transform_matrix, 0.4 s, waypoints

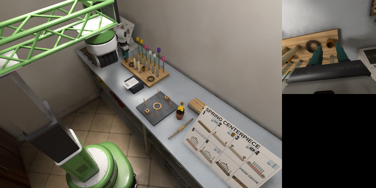R 697 473 100, -1 -1 -100, 0 100 -1, 44. Base. Camera 77 -677 1057, 35 55 -76, 79 -61 -8
matrix: -1.000 0.002 -0.005 0.697 0.002 1.000 -0.008 0.473 0.005 -0.008 -1.000 0.100; gripper: 0.044
base: 0.000 0.000 0.000

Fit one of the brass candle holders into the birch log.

matrix: -1.000 0.000 0.000 0.697 0.000 1.000 0.000 0.476 0.000 0.000 -1.000 0.059
